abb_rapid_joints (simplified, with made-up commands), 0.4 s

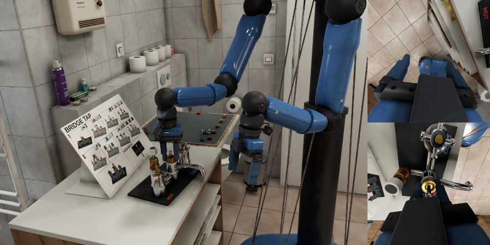R joints -18 31 71 0 -102 143, 591 -53 1012, 0 0 -100, -82 57 0, 35. L joints 0 1 117 0 -106 0, 464 215 1033, 20 0 -98, 0 -100 0, 94. Torso joints 836. Base. Camera 1003 980 1564, -39 -85 -36, -90 44 -7
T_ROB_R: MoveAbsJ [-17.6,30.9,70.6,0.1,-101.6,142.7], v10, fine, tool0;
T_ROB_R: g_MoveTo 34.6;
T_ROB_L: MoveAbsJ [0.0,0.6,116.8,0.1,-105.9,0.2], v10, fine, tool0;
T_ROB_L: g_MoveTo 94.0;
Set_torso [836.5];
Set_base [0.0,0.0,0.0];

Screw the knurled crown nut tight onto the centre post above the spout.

T_ROB_R: MoveAbsJ [-17.6,30.9,70.5,0.1,-101.5,141.6], v10, fine, tool0;
T_ROB_R: g_MoveTo 47.6;
Set_base [0.0,0.1,0.0];
